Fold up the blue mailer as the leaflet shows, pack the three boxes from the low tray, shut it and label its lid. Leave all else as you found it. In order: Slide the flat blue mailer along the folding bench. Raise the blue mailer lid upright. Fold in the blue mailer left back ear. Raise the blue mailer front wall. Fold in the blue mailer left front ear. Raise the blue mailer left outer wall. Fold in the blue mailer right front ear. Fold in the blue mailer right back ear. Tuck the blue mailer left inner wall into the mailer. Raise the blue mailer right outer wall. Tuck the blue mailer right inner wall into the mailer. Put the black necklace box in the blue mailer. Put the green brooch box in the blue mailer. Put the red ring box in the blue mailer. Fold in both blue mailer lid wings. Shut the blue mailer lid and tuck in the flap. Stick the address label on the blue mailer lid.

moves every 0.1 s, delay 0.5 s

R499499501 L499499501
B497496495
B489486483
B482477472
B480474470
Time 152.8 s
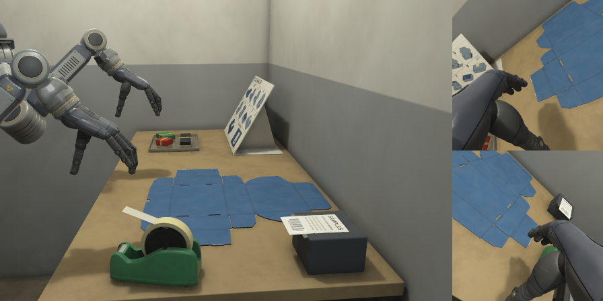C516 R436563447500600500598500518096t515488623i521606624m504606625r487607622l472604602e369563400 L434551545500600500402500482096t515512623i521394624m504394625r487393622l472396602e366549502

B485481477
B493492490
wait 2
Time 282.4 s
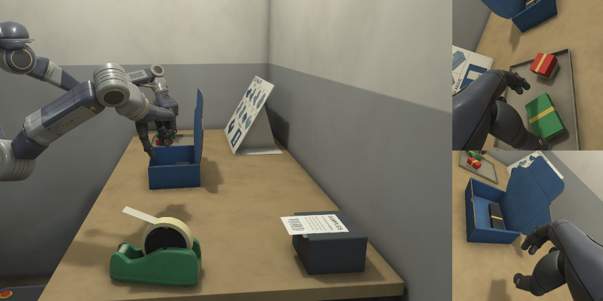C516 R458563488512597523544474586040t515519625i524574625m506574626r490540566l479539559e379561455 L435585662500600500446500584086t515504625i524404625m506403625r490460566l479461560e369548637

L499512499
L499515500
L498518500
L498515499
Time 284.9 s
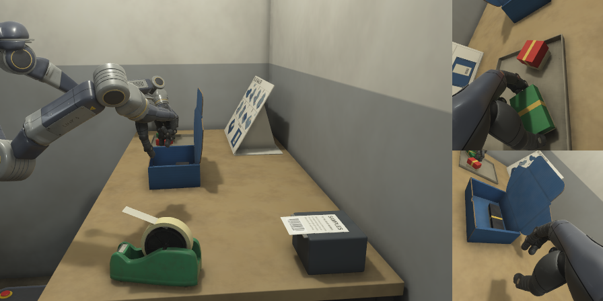C516 R458563488512597523544474586040t515519625i524574625m506574626r490540566l479539559e379561455 L435598662500600500445500584071t515498624i524412625m506411625r490460563l479461557e368551636

L499485499
L499472499r500499498l500499498
L499463500
L499458498500501500500
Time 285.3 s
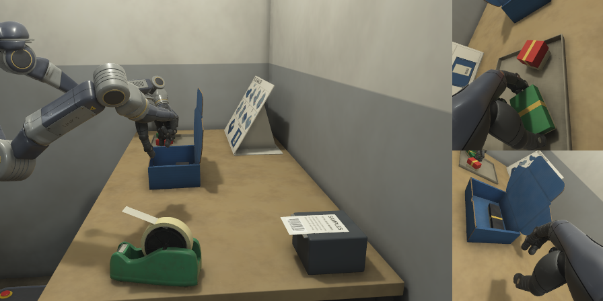C516 R458563488512597523544474586040t515519625i524574625m506574626r490540566l479539559e379561455 L435598662500600500445500584071t515498625i524412625m506412625r490460560l479460554e368551636

L500457489499502500500r499499499l500499499
L502461478498504500500
L504474464496507499500
L505489452495509498500r500498499
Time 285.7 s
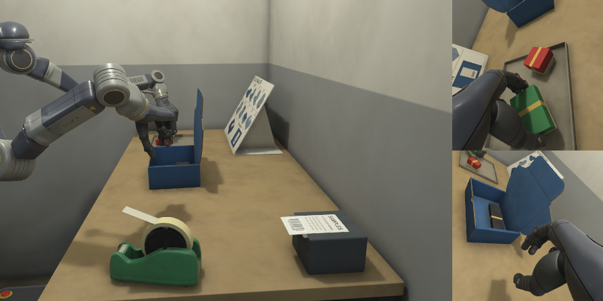C516 R458563488512597523544474586040t515519625i524574625m506574626r490540566l479539559e379561455 L435590662500600500446500584071t515498625i524412625m506412625r490459557l479459552e368550636

L505499448495509498500
L505501448495509498500
L505502448495509499500
L505502448494509499500
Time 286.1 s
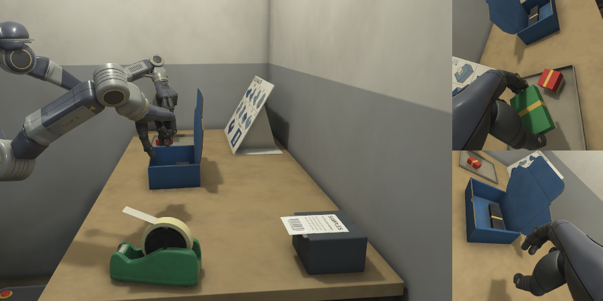C516 R458563488512597523544474586040t515519625i524574625m506574626r490540566l479539559e379561455 L436572655501600498450502586071t515498625i524412625m506412625r490458556l478458551e371547636

L506501448494509498500
L506501448495509498500
L506501449495509498500
L505502449495508498500
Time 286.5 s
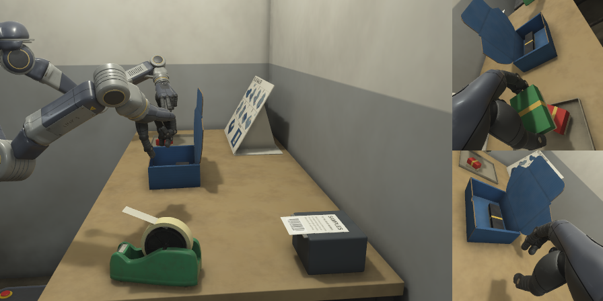C516 R458563488512597523544474586040t515519625i524574625m506574626r490540566l479539559e379561455 L439571632503600490462510592071t515498625i524412625m506412625r490457555l478458551e374554626

L505502449496507498500
L506502448497505499500
L506502448498503500500
L506502448
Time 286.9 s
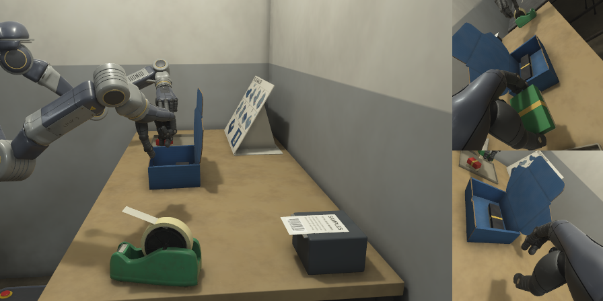C516 R458563488512597523544474586040t515519625i524574625m506574626r490540566l479539559e379561455 L442572608503598482476518595071t515498625i524412625m506412625r490457555l478458551e376558616

L506503449499501499500
L506503449
L506503448
L506503449
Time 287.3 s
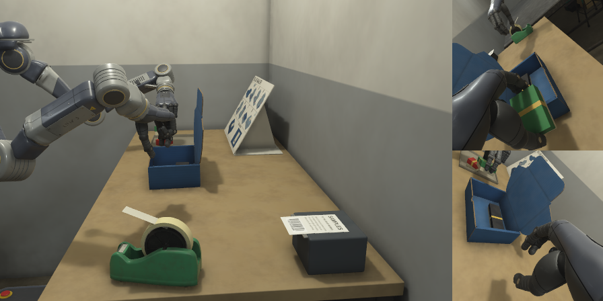C516 R458563488512597523544474586040t515519625i524574625m506574626r490540566l479539559e379561455 L445573585503597477486523596071t515498625i524412625m506412625r490457555l478458551e377561606

L505506452
L504511457
L502522473
L501531490
